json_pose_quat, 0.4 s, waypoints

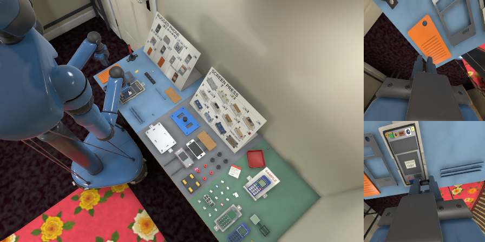R 344 7 74, 0 -1 -100, 0 -100 1, 26. L 366 274 91, 0 0 -100, -73 -69 0, 13. Base. Camera 147 -804 1407, 25 32 -92, 79 -61 0
{"right": {"position": [0.344, 0.007, 0.074], "rotation": [0.006, 1.000, 0.000, 0.001], "gripper": 0.026}, "left": {"position": [0.366, 0.274, 0.091], "rotation": [0.002, -0.918, 0.396, 0.001], "gripper": 0.013}, "base": [0.000, 0.000, 0.000]}

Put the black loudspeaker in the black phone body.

{"right": {"position": [0.340, 0.030, 0.037], "rotation": [0.002, 1.000, 0.000, 0.000], "gripper": 0.024}}
